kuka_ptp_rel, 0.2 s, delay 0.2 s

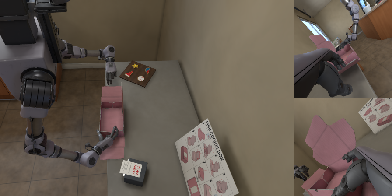R joints -22 1 64 -55 62 112, 283 -84 74, 12 98 -14, 99 -10 14, 96, tips 15 -12 123, 26 105 125, 5 107 125, -11 40 66, -27 38 60. L joints 4 33 62 -92 96 62, 353 309 111, -3 -35 -94, 9 93 -35, 52, tips 15 -13 125, 24 -80 126, 5 -80 125, -11 -40 66, -27 -38 59. Torso joints 579. Base. Camera 266 -819 1252, 22 61 -76, 97 -24 8

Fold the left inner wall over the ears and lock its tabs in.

R: PTP_REL {A1 0.03, A2 -0.05, A3 -0.05, A4 -0.02, A5 0.01, A6 -0.03}
R: GRIP(88.1)
L: PTP_REL {A1 -1.27, A2 -1.55, A3 3.14, A4 -0.77, A5 -1.17, A6 2.18}
L: GRIP(52.0)
